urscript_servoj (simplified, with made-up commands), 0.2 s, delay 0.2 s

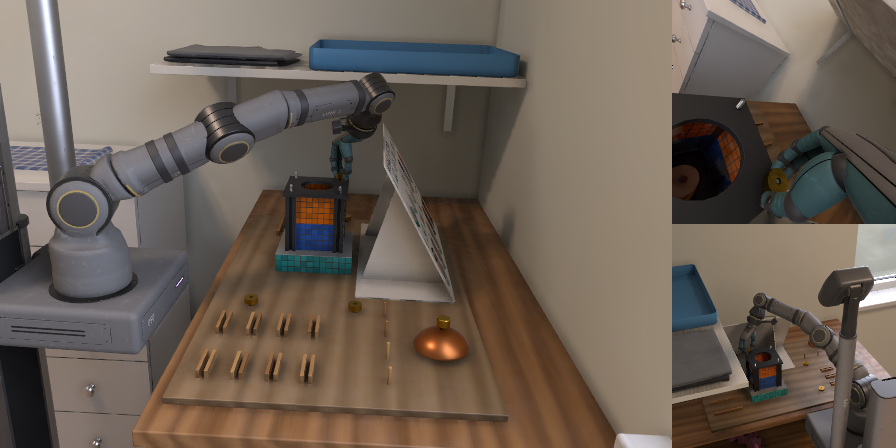R joints -14 60 47 33 -3 89 -80, 479 337 995, 0 0 -100, -48 88 0, 19, tips 13 22 104, 20 54 105, 6 54 105. Torso joints 495. Base. Camera 551 -955 1344, -6 94 -34, 100 7 3
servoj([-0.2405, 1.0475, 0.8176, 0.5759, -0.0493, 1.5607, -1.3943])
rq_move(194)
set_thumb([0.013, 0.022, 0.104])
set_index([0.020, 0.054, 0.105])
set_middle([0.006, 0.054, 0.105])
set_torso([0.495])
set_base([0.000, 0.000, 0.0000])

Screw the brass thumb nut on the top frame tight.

servoj([-0.0304, 0.6386, 0.7407, 1.2745, 0.0529, 0.9019, -0.8427])
rq_move(242)
set_thumb([0.013, 0.031, 0.102])
set_index([0.020, 0.049, 0.104])
set_middle([0.005, 0.050, 0.103])
set_base([0.000, 0.000, 0.0001])
